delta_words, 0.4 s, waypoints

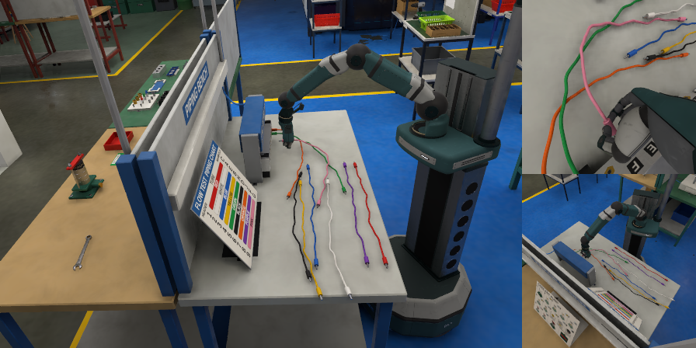R 36 909 1626, -22 76 62, 12 65 -75, 2, tips 18 34 106, 19 58 107, 6 45 62. Base. Camera 964, -5 55 83, 100 9 0

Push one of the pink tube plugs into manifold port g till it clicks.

R left 18 down 1 away 33 tipaway 1 tipleft 3 close 2t501507497i501492496m500500499 B500500500
